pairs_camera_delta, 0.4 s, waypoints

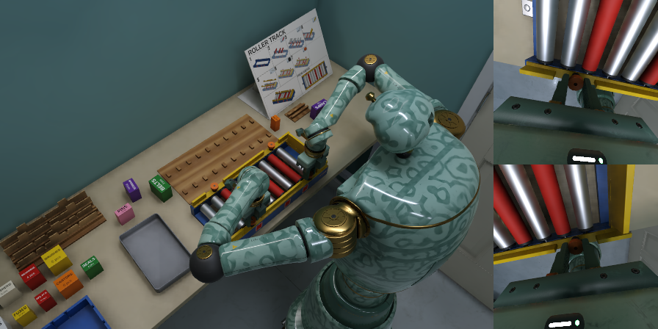R 218 31 1503, -2 62 79, 73 -53 43, 25. L 16 178 1385, -1 62 78, 73 -53 43, 26. Base. Camera 2134, 1 -62 -79

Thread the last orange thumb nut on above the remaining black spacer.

R: position x=-1 y=+0 z=+1 rotation rx=+0.1 ry=+0.4 rz=-0.4 grip=-25 | L: position x=-1 y=+0 z=+1 rotation rx=+0.3 ry=+0.0 rz=-0.3 grip=-26 | base forward=+0 left=+0 turn_left=+0.1
